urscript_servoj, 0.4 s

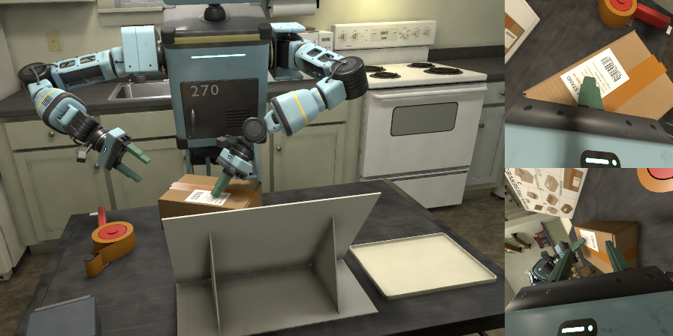R joints 31 83 -38 126 114 -25 36, 393 -249 947, 38 75 -54, -24 -48 -84, 60. L joints 103 23 -114 109 -129 33 -142, 429 -47 871, 22 -59 -78, -93 -36 0, 0. Torso joints 465. Base. Camera 1428 -68 1362, -91 12 -39, 14 99 -3
servoj([0.5491, 1.4525, -0.6589, 2.2017, 1.9910, -0.4436, 0.6269]) # right
rq_move(117) # right
servoj([1.7960, 0.3978, -1.9915, 1.9038, -2.2584, 0.5714, -2.4754]) # left
rq_move(255) # left
set_torso([0.465])
set_base([0.000, 0.000, 0.0000])

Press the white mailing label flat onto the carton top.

servoj([0.5516, 1.4511, -0.6593, 2.2016, 1.9868, -0.4453, 0.6318]) # right
servoj([1.8089, 0.4160, -2.0075, 1.8993, -2.2381, 0.5634, -2.4982]) # left
rq_move(254) # left
set_base([0.000, 0.000, -0.0001])
